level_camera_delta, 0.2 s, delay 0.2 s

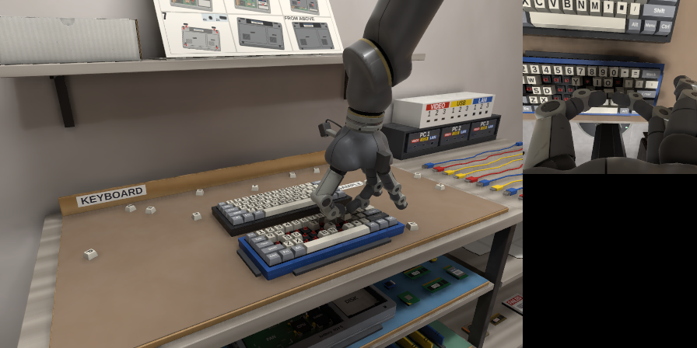R 157 293 578, -6 98 16, 89 -2 46, 8, tips 0 -18 158, 30 111 168, 0 13 160, -30 117 164. Base. Camera 352, -1 35 94, 100 2 0

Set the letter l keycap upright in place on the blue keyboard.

R502502500500501499492t500502499i500500500m500496499r500500500 B500500500
